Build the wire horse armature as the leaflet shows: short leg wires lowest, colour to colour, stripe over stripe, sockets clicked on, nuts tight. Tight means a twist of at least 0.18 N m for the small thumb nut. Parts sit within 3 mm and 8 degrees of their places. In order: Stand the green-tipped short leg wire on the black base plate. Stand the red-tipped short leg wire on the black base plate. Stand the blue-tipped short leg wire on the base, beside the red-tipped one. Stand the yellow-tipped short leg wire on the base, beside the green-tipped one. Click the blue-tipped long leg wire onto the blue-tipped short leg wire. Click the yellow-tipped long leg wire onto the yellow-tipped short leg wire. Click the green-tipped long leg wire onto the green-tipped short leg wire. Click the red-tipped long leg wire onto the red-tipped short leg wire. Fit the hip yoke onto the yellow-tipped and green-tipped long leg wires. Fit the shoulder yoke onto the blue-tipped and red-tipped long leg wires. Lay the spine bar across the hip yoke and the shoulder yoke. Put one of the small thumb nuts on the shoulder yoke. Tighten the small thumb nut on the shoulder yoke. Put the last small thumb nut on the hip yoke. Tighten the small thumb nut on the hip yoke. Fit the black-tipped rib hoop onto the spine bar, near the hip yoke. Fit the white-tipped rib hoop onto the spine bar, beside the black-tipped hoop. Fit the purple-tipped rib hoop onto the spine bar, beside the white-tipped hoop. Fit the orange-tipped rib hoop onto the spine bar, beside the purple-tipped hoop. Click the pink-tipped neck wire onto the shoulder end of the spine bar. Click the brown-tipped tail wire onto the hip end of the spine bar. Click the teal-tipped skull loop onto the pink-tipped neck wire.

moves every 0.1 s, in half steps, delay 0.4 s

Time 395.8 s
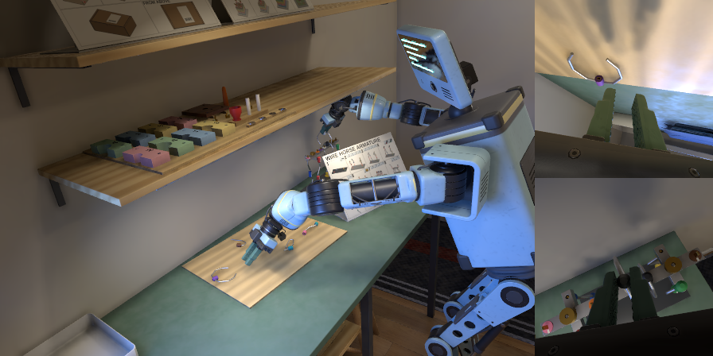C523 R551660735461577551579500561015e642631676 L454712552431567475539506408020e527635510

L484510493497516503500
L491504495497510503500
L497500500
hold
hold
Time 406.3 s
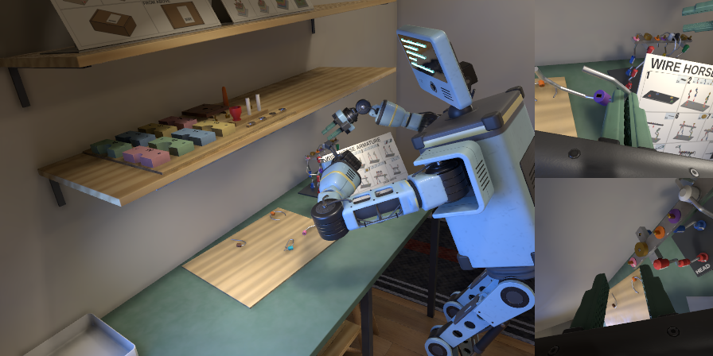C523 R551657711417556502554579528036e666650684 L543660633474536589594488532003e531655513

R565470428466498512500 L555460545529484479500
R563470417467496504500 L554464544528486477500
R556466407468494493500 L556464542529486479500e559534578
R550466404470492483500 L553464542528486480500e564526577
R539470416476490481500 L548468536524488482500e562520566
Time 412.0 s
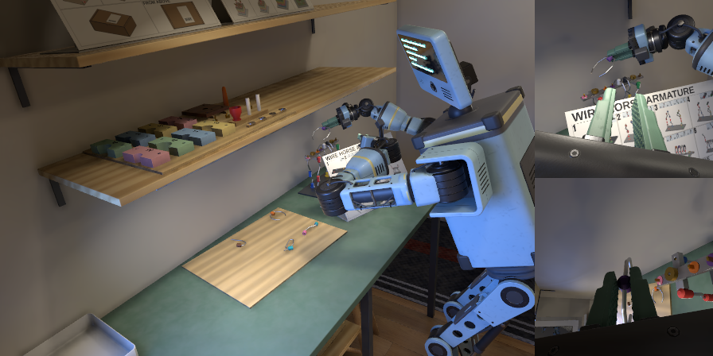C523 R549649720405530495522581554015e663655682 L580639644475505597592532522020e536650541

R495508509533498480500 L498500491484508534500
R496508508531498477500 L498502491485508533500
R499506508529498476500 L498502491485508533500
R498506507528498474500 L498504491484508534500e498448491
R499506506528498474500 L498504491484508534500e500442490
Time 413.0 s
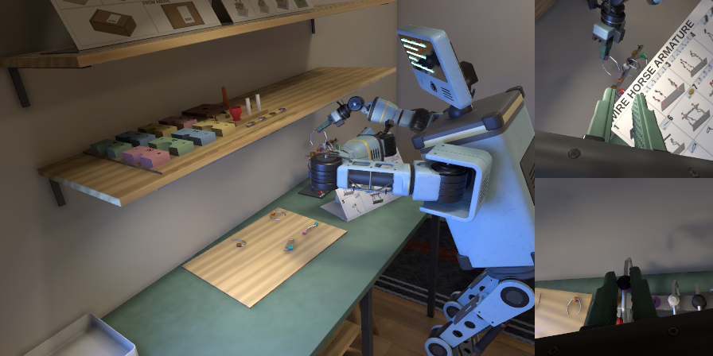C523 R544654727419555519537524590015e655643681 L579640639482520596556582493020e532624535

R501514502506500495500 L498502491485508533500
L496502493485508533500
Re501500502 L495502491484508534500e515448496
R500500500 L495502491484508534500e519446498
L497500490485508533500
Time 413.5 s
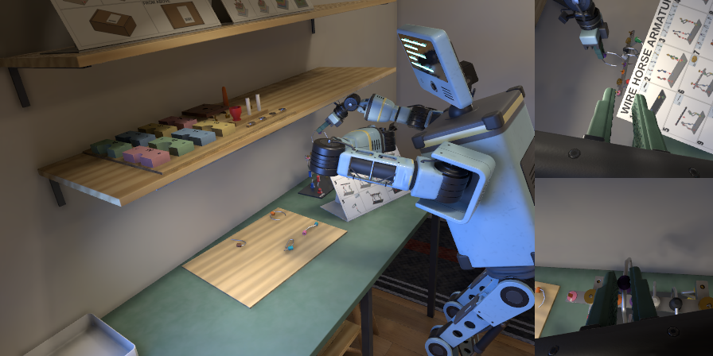C523 R544656729428563529538501592015e652639681 L578640637482529594528593477020e533612533

L497500490485508533500
L495500491484508534500
L495504491484508534500
L495502491485508533500
L495502491485508533500
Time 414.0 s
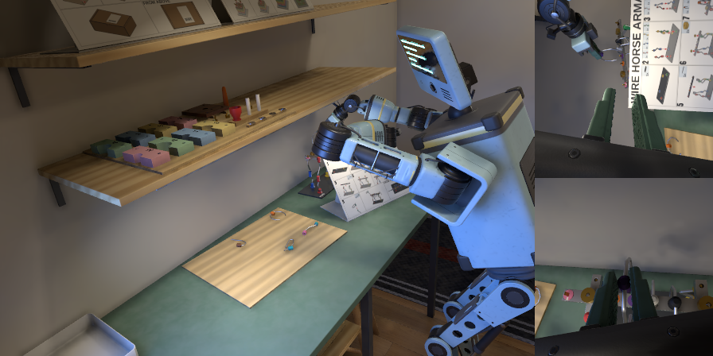C523 R544657729429564530538500592015e652640681 L577641635478536591496593463020e537600532

L495502491486508530500
L496500493488506526500e524462501
L498500494491504520500
L499500496493504514500
L497502497496502508500
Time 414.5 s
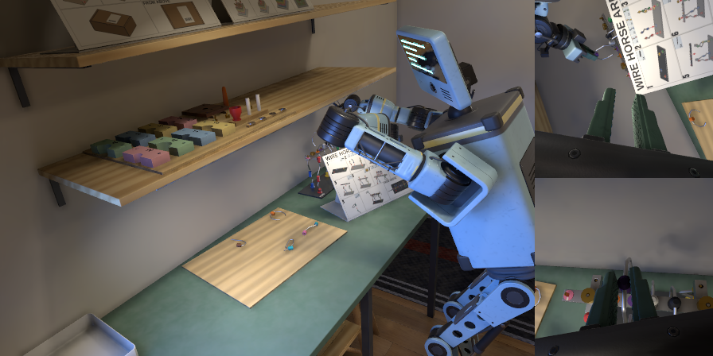C523 R544657729429563530538500592015e652640681 L576641632473541587466581452020e542589532

L497500500498500504500
hold
hold
hold
R499508498503504497500
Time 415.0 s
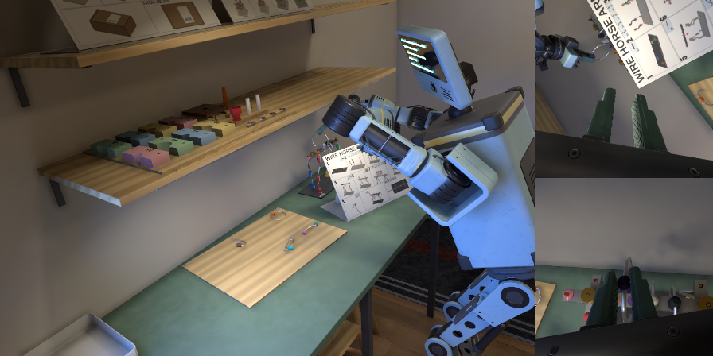C523 R544657729429563530538500592015e652640681 L575641631469543585451570447020e546583532

R499520498505508493500
R499538498503508495500
R497550500
R498550501 L500500500
R500540500
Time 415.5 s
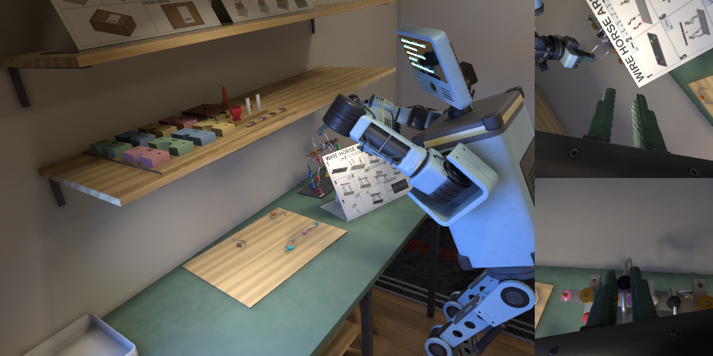C523 R544658729430564532540498592015e652640681 L575641631469543585451569447020e547583532

R500528500
R500520500
R500510500
hold
hold
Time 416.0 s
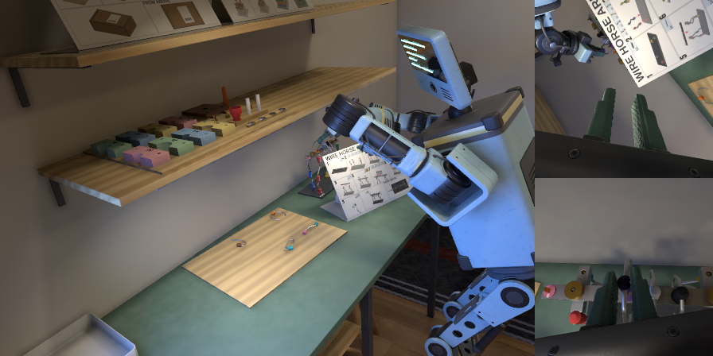C523 R544670728432565534542496590015e652645680 L575641631469543585451569447020e547583532

hold
R500500500
R502504499502502499500
R502508499
R500510500
R501512502
R500510500
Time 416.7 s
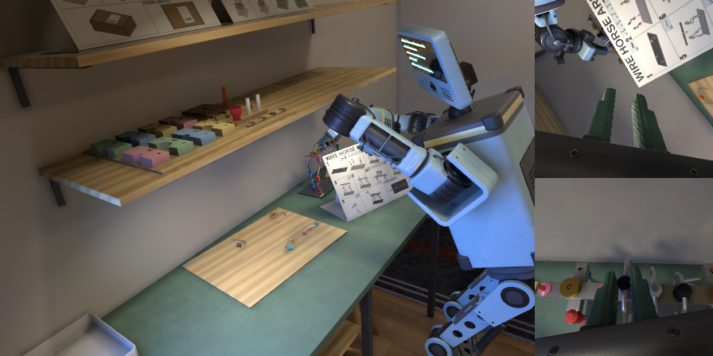C523 R544672728432565534542496590015e652646680 L575641631469543585451569447020e547583532

R500508500
R500506500
R500508500
R500506500
R500506500
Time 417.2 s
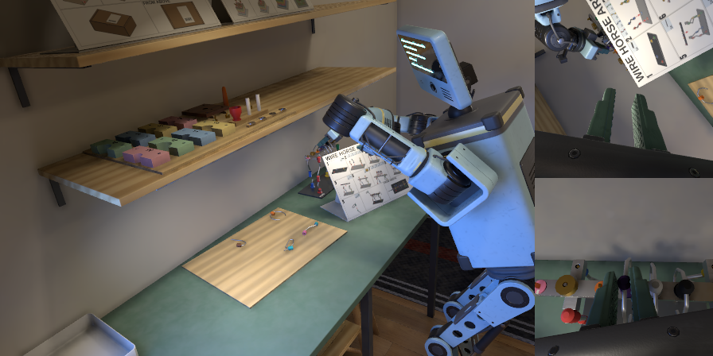C523 R544674728433565536543496590015e653647680 L575641631469543585451569447020e547583532

R500506500
R500508500
R500510500
R500514500
R500518500
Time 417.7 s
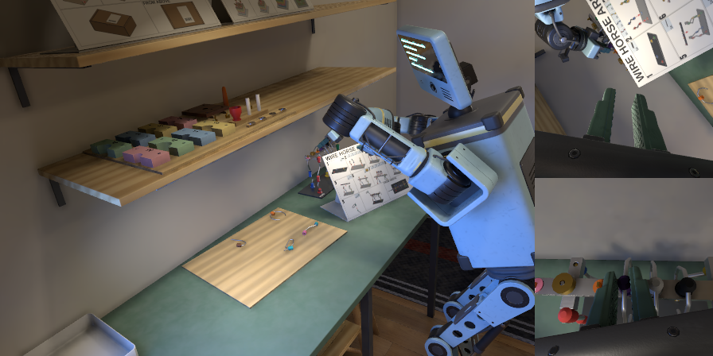C523 R544676728433565536543496590015e653648680 L575641631469543585451569447020e547583532

R500522500
R500528500
R498502501500500500500
hold
hold
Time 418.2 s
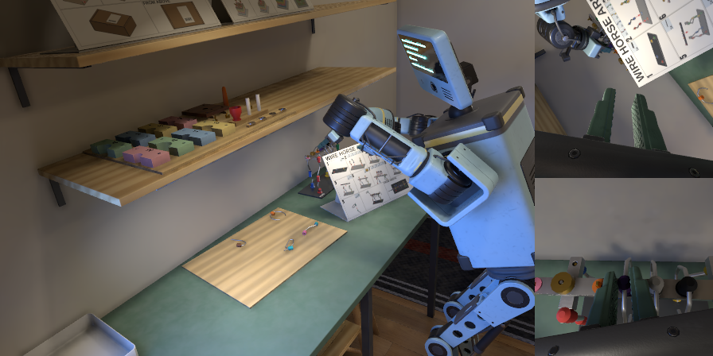C523 R544676728432564536543495590015e653649680 L575641630469543585451569447020e547583532

hold
hold
R498500501500500500510 L498500501500500500504
R498500501500500500506
hold
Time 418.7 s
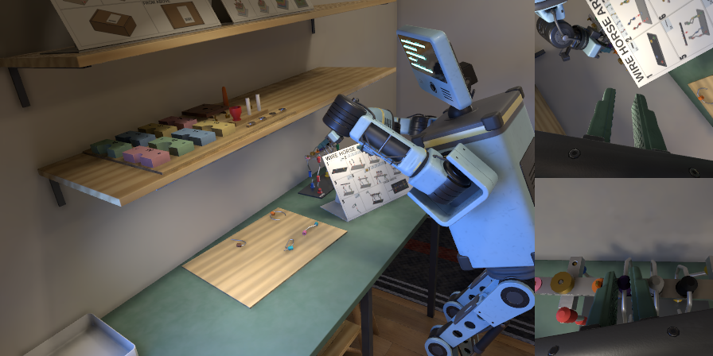C523 R544676728432564536543496590015e653649680 L575641631469543585451569447020e547583532

hold
hold
R515488493 L492506496502494496500
R532472482 L478512492506488492500
R544458459493502504500 L466520487513480487500
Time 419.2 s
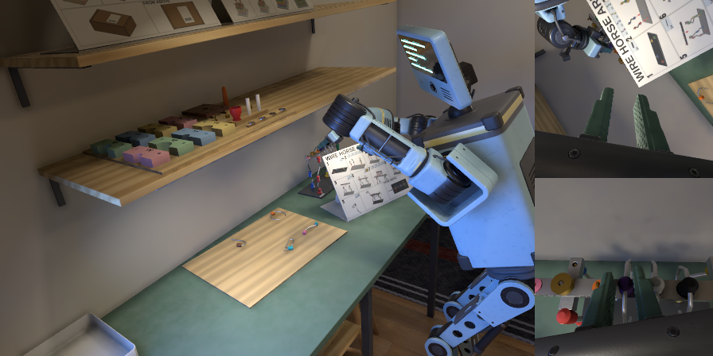C523 R544677728432564536543496590021e653649680 L575641631469543585451569447024e547583532

R549452434484506508500 L456526484516474482500
R549452415476510512500 L450528484518472480500
R546456408471510516500 L448528484518472480500
R540460404467510517500 L449528482516472482500
R539462403466512518500 L449528482516470482500e482538497
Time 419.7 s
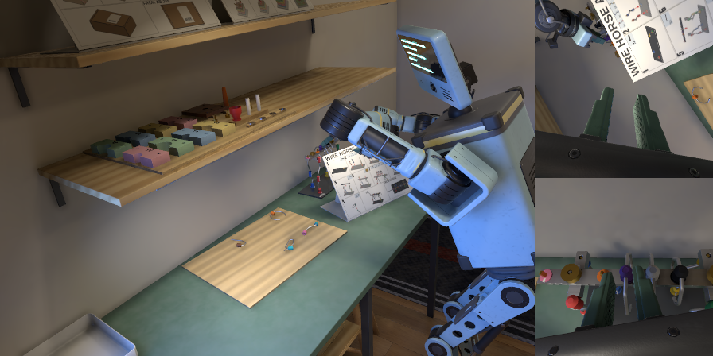C523 R550671724431563535544498590021e661649683 L571643629464541584459574447024e544587532

R542468400467512517500 L449528482518470480500
R545476401466510515500 L449530482518472480500
R545482401465506514500e541508500 L449530482518472480500
R542492400463504512500e540510498 L449530482516470482500
R533498405462504511500e526514497 L449530482515470480500
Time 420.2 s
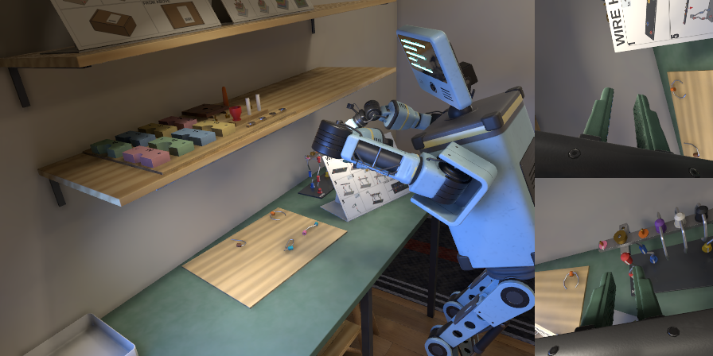C523 R562659700425561526551527582021e677651686 L557651624450535579487587453024e536599530

R522502407461504506500e506518495 L451532481516472479500
R503500415460504502500e482516494 L449530479518472480500
R483496423460502499500 L449528479518472480500
R477494434461500493500 L451530481516472482500
R480484444464500491500 L451530481516470482500
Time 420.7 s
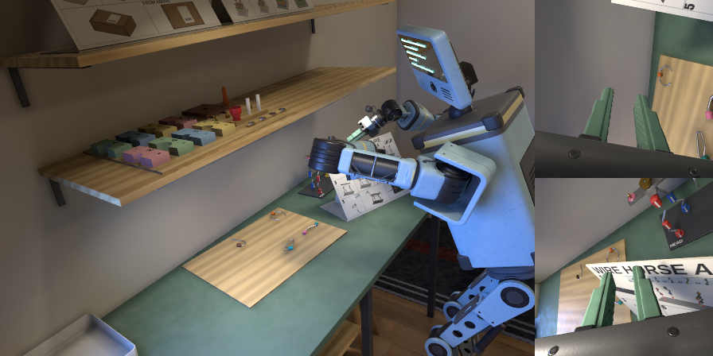C523 R573655677420558514551554567021e687654686 L545658620437534570512593466024e532611528

R488478458470500489500 L451532481518470480500
R494478471474500488500 L451532481518472480500e495528488
R496482483481500490500 L452532480518472480500
R497486490486500493500 L452532480515472480500
R499490493 L452532480516472479500
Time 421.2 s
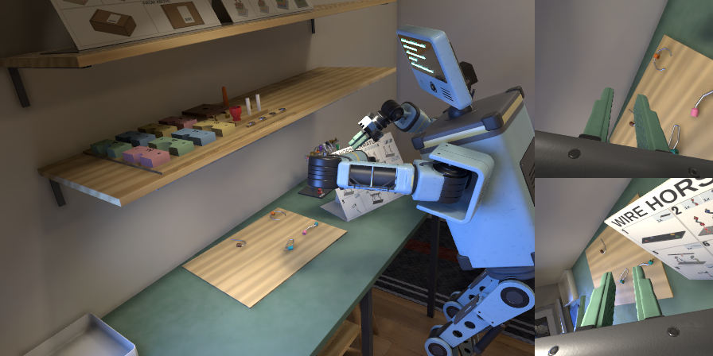C523 R571653655421561493554574539021e677657685 L530667614426536557538592490024e529621523

L452532480518472480500
L452532480516472482500
L454530481516472482500e500518490
L454532481516472479500
L454532481516472479500
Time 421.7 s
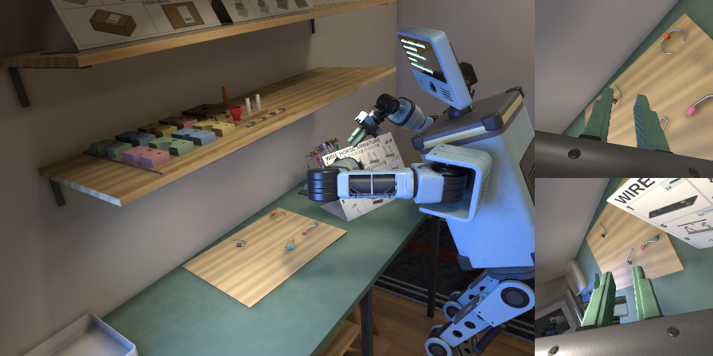C523 R570649650426565483560575528021e671655684 L517676608420543543553583516024e528629519

L454534478518470480500
L455532480518472480500
L456532482516472482500
L456532482516472482500
L456532482518472480500e501512494
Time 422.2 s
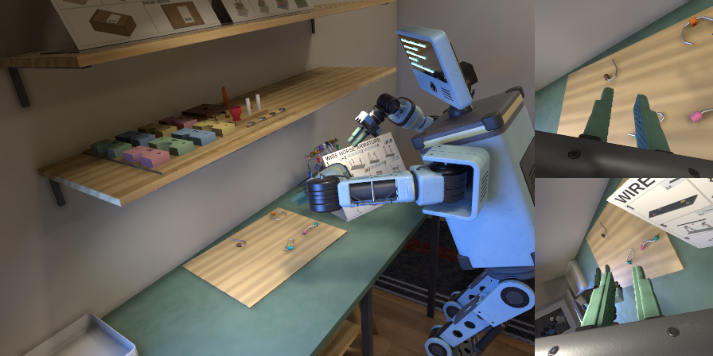C523 R571649650426565483560575528021e671655684 L504684603420552529559568544024e527636516

L454532481518472480500
L454532481516472479500
L456534482516472479500
L456532482518472480500
L456534482516472482500
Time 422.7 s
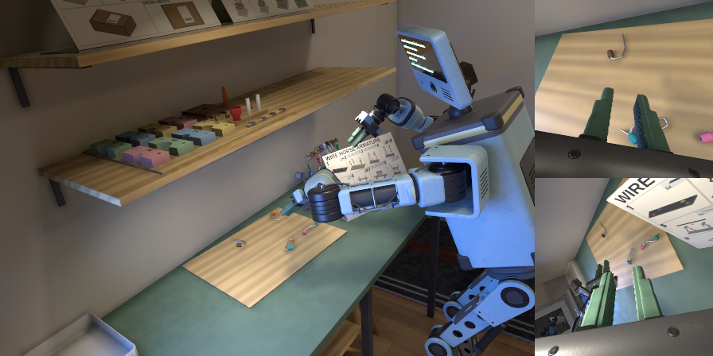C523 R571649650426565483560575528021e671655684 L492693598424562517555548569024e528641514

L458532483516472482500
L458532483518472480500
L456532484518472480500
L458532483518472480500
L463528486514476483500e504506515
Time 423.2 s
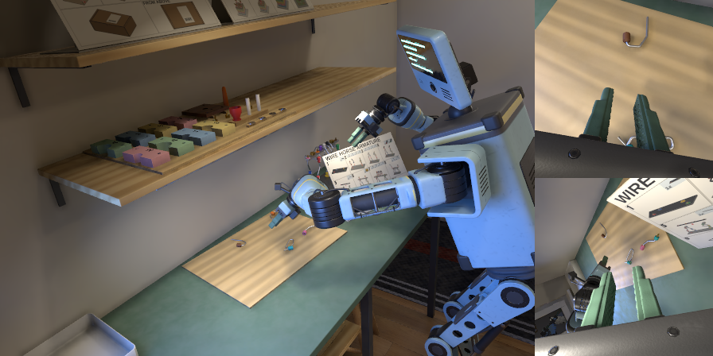C523 R571649650426565484560575528021e671655684 L480702592433574509541527587024e528646513

L469524487511480485500
L475516492510486490500
L485514494506490492500
L490504498505494496500
hold
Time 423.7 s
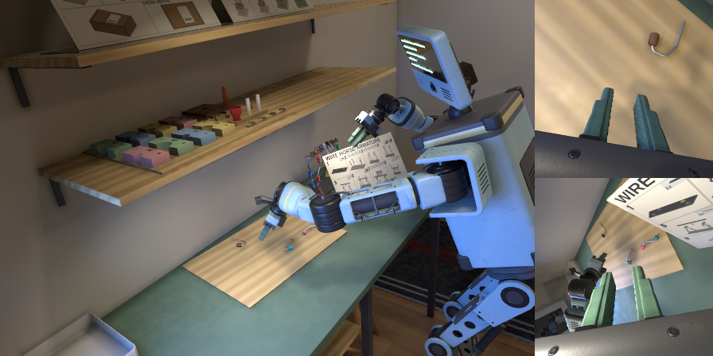C523 R571649650426565483560575528021e671655684 L469711588446584505520507598024e529649516

R500500500
hold
hold
B500502493
B499505479
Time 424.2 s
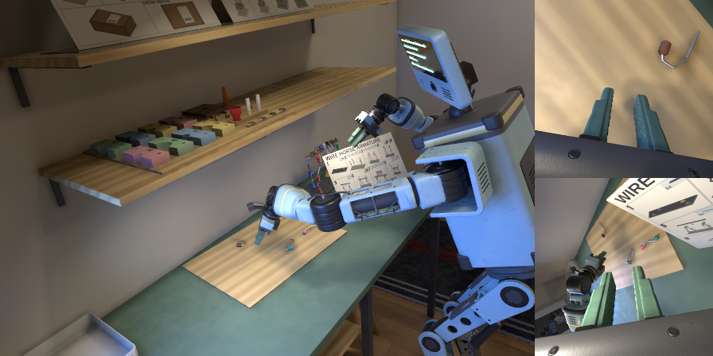C523 R571649650426565483560575528021e671655684 L465713587450587506512500599024e530650518

B498509463
B497513448
B497516438
B497517433
B497517432
B497516436
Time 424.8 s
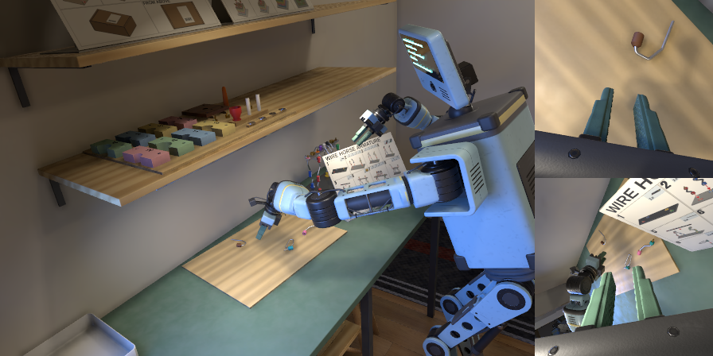C523 R577649655425565489562575523021e678655681 L467713599451587510519500598024e528650524

B498514445
B498510459
L500502500 B499506475
hold
hold
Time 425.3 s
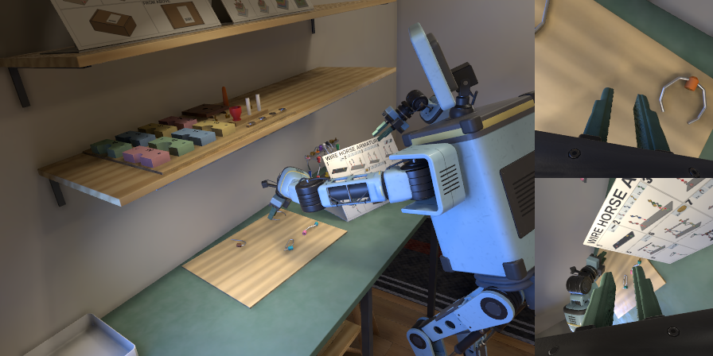C523 R601649664425565508566575507021e705655666 L480713636455587521542500591024e521650548

L500500500
hold
hold
L494518508
L484538516500502500500
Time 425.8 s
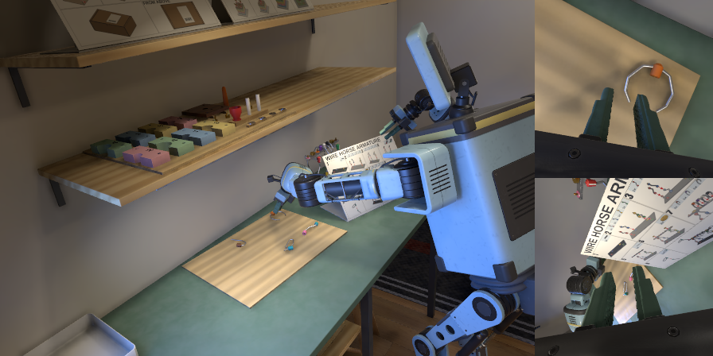C523 R607649665425565512566575503021e713655659 L485714645456587524548500588024e520650557

L480550519
L477546519
L481540515
L488528510
L494514505
hold
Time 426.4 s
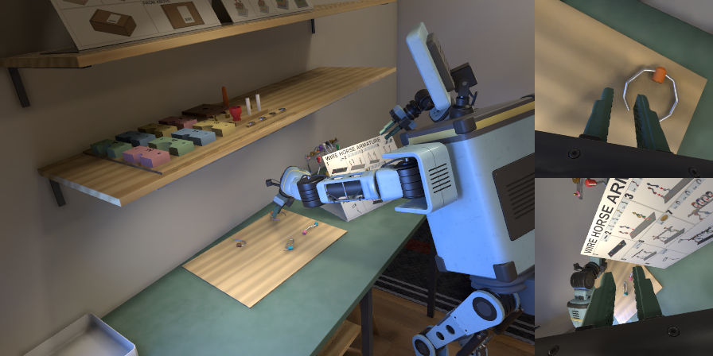C523 R607649665425565512566575503021e713655659 L482720648456587524549500587024e523654562

hold
L499502498
L499502498500500500476
hold
hold
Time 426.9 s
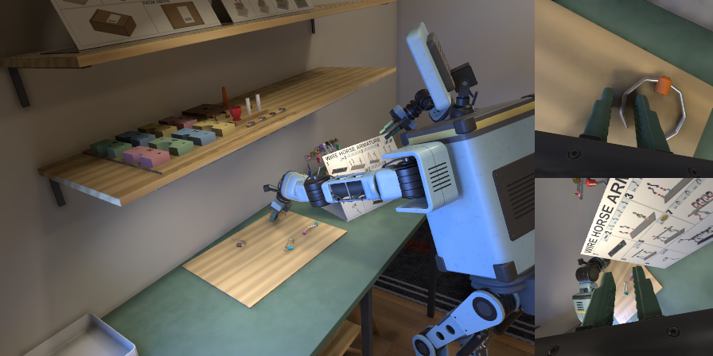C523 R607649665425565512566575503021e713655659 L479726650456587524549500587024e529657567

hold
hold
hold
hold
hold
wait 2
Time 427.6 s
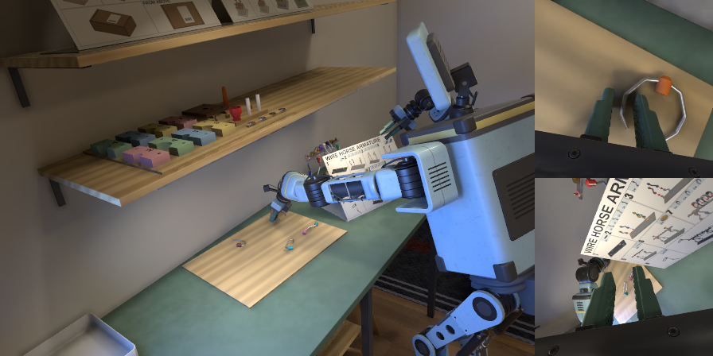C523 R607649665425565512566575503021e713655659 L479726650456587524548501588016e528657567

R500500500500500500515 L501478502
L503452500501502502500
L513434494501508507500
L528432487501514514500e455464449
L540436483502520519500
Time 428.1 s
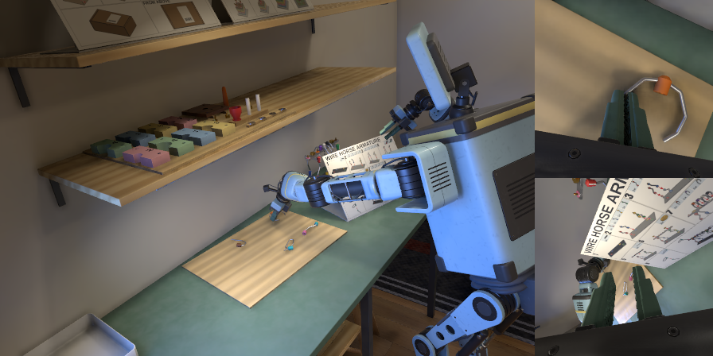C523 R607649665425565512566575503021e713655659 L479726650456587524549500587003e528657567

L546442480502524522500
L549446478502524524500
L552446478503526526500
L553446480503526526500
L556448480503526526500
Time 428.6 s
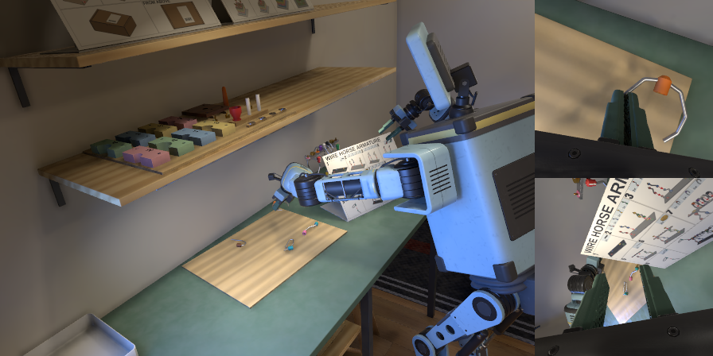C523 R607649665425565512566575503036e713655659 L484711648451582530557504582003e519650556

L557450481503526526500e487480472
L561452483503524526500e491480479
L565454485503524526500
L568458485503524526500
R500504500496504498500 L575460487503524529500
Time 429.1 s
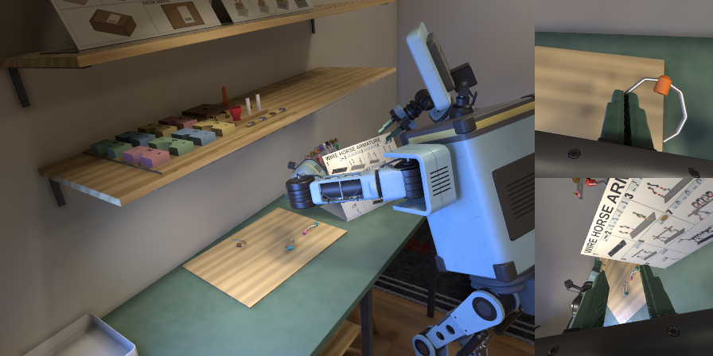C523 R607649665425565512566575503036e713655659 L499696642442568545572518567003e513645544

R503510500491508495500 L579462489503522529500
R507516499484514493500 L583466494504522527500e505496522
R510522500478518489500 L584468495506522526500e507496528
R512526498474522488500 L585472500506524529500e512500534
R512524498471522487500 L586476504506524529500e516504541
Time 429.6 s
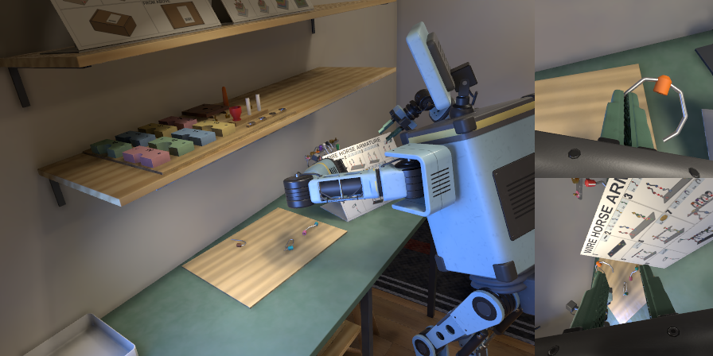C523 R607649665426566512566575502036e713655659 L517684638439551560579535550003e511642540

R510526500471522487500 L586484510506524526500e520506546
R511528501473522486500 L587490514506524526500e525508552
R512524498473522486500 L586494523506524526500e530508555
R512526498473522486500 L585502528506524526500e534512557
R512524498473522486500 L587504530506526526500e537510558
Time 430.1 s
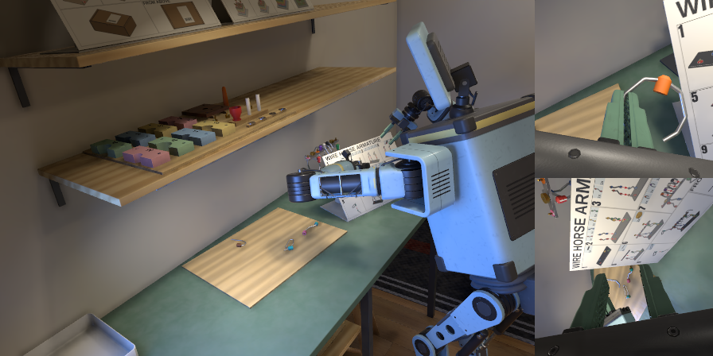C523 R609655665434575510571566476036e711655659 L540676637442533575576554535003e514642548

R510526497473522486500 L588504531505526525500e539508556
R510524497474522488500 L591502532505526525500e543504555
R510524497474522488500 L594500532503526526500e546500556
R513524497473522486500 L594502532503526526500e546496553
R513524497473522486500 L592502530503526526500e549496550
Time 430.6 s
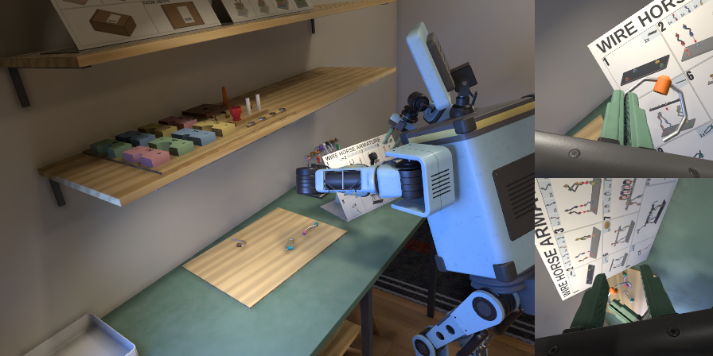C523 R612662665446584501570546446036e708656659 L563675644455516588567570522003e522644563

R509520498475520489500 L587498527503524523500e546492543
R507518496480516491500 L573500523502520519500e539494535
R506512498484512493500 L555500517501516514500e530492527
R504510499488510495500 L540502511499512511500
R502504499495506497500 L524498507499506506500
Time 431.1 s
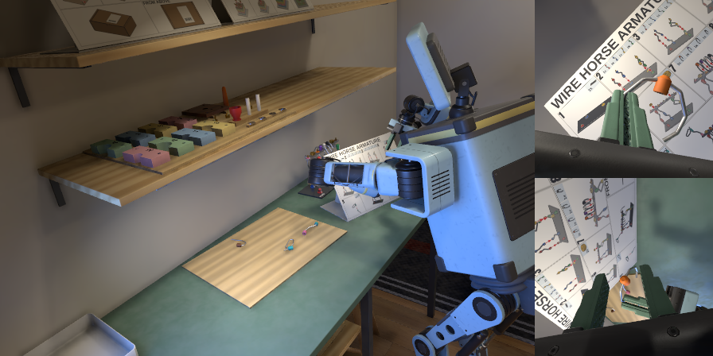C523 R615668664456589490561522424036e706657659 L588675653475504597552585511003e534644578

hold
hold
hold
B500500505
B500499518
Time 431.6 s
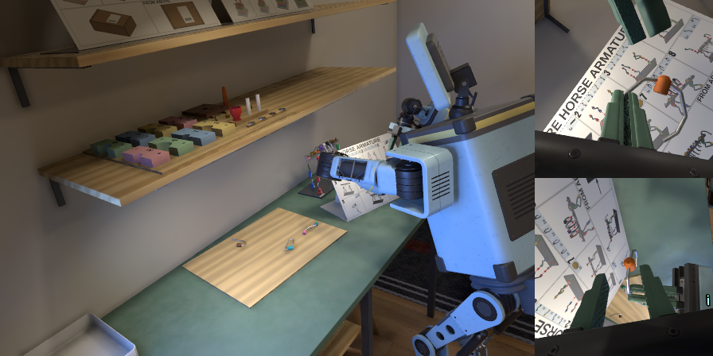C523 R617671663460590482553507415036e706658659 L602675657487500599542591505003e541643584

B500499534
B500499549
B501499560
B501499567
B500499568
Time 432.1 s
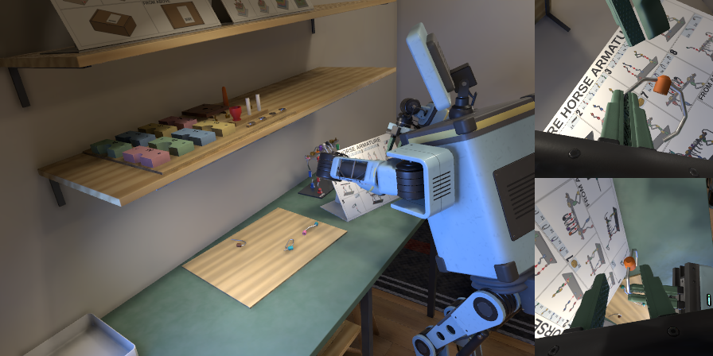C523 R614671663460590482555507417036e703658660 L600675656485500599542591506003e541643582

B500498564
B500498555
L501500502 B500499543
B500500528
hold
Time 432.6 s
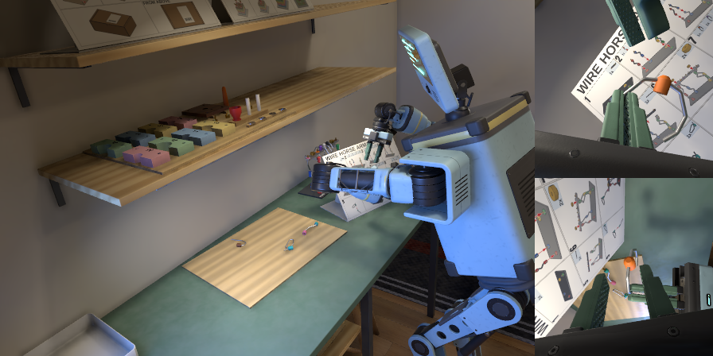C523 R588672652465590473572507431036e675658669 L575675642464501593540590515003e534643557

R500500500
hold
hold
hold
R499502498
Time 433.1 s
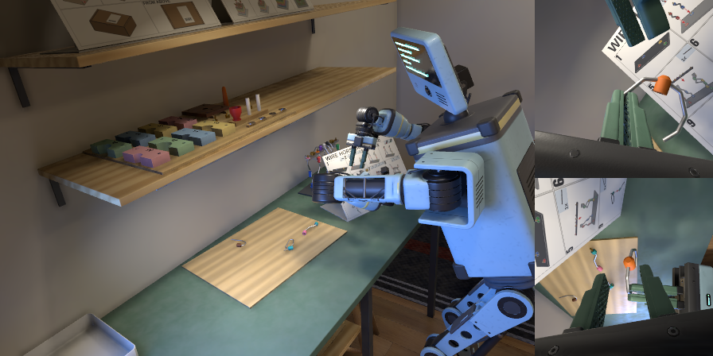C523 R573671642470590469581507441036e658658671 L562675631451500587537590520003e533643541

R495516491498498494500
R493534482495496491500
R489544478495496491500
R488546479496498493500
R490538485
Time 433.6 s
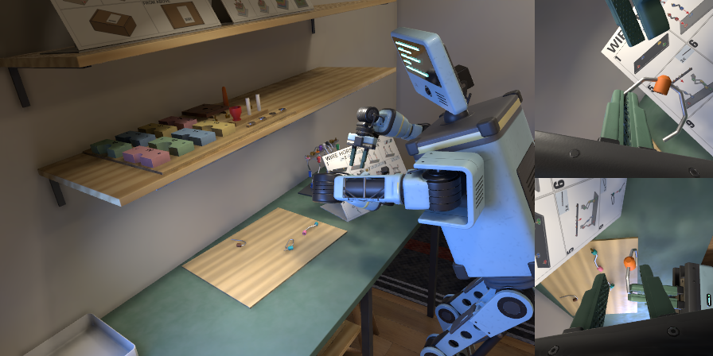C523 R574672642469590469580507441036e658658671 L562675631451501587537590520003e533643541

R494528489
R498514494
R499504498
hold
hold
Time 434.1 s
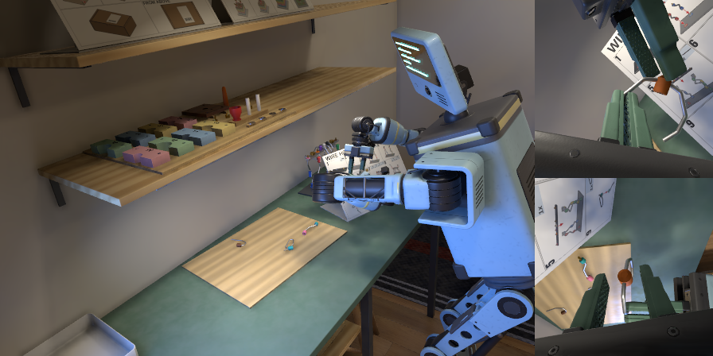C523 R571681638476591465582500443036e654662668 L562675631451501587537590520003e533643541

R500500500500498500464
hold
hold
hold
hold
hold
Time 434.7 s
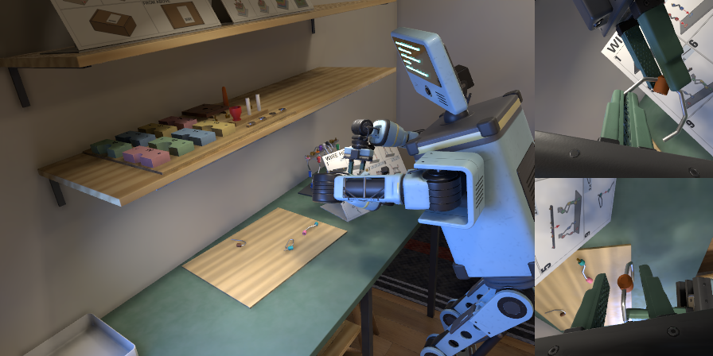C523 R571684637476591465582500443027e654663668 L562675631451501587537590520003e533643541

L500500500500500500517
hold
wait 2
L507500489
L516500469
R501496504503500503500 L514506457495500494500
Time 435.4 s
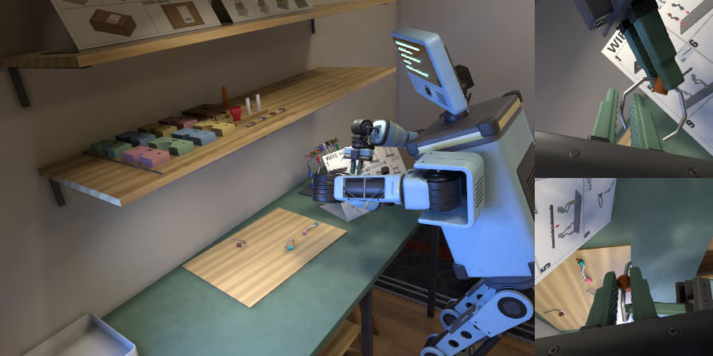C523 R571684637476591465583500444015e654663668 L562675631451500587537590520020e533643541

R502490512509498508500 L499520462486498486500
R501480520519494513500 L482530478478498479500e481488471
R501474530526492515500 L469534494475498476500e481480471
R501470536530492517500 L461534503474498475500e482480468
R501468536531490519500 L463536505474498475500e483482470
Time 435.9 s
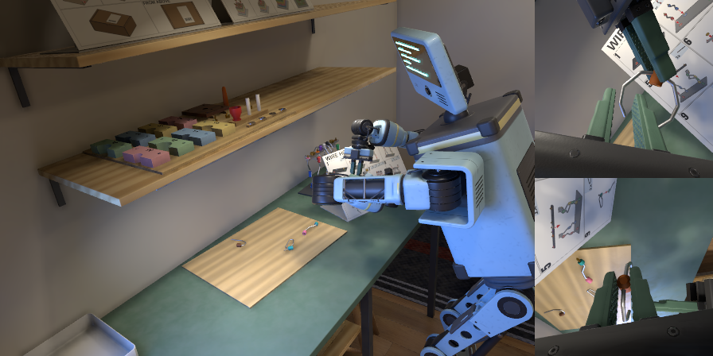C523 R571683637476591466583501444015e655663668 L565676626452503587539590519020e532644539

R501466536531490521500 L463534505474498475500e484476474
R502466534531490521500 L463534505476498473500
R502466537531490521500 L461534503474498475500
R502464537531490521500 L463532502474500475500
R502464537529492520500 L464532504474500475500
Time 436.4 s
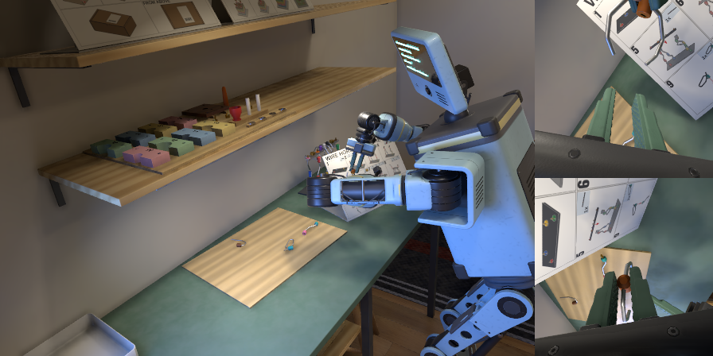C523 R571677644465592483584522451015e659658671 L558684623453529583556583503020e527640532

R502462540529492520500 L464534504474498475500
R503460542529490520500 L464532504474498475500e499470498
R504460543531488521500 L466532502474498475500e502470506
R505458547531488521500 L466530502474498475500e503474510
R506456552528488521500 L466534500474498475500e505484512
